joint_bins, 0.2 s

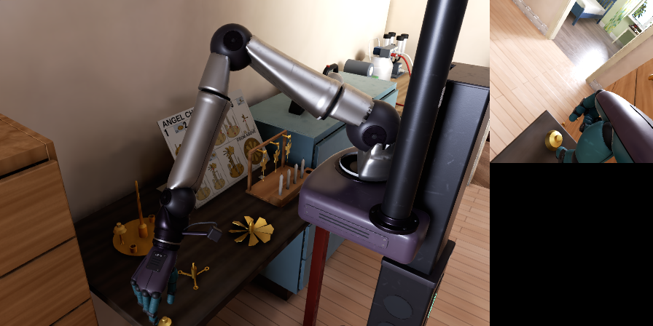R joints -24 65 34 99 41 7 -109, 290 441 57, 0 0 -100, -27 96 0, 28, tips 15 17 124, 15 76 125, 6 44 74, -10 41 66, -21 39 60. Torso joints 765. Base. Camera -196 796 740, 53 -69 -49, -79 -62 2

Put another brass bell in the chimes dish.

129 133 129 126 127 127 126 56 128 132 128 128 123 128 128 128 128 128 128 128 128 128 128 128 128 128 128
